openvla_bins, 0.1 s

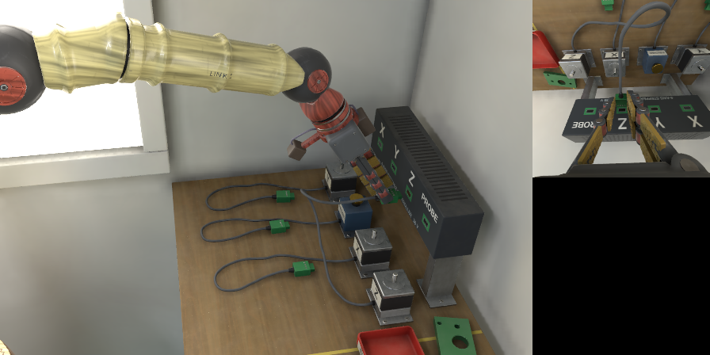R 203 18 1036, 53 62 58, -17 -60 78, 23. Camera 812, 1 -79 -61

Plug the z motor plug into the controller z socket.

130 127 128 128 128 128 26
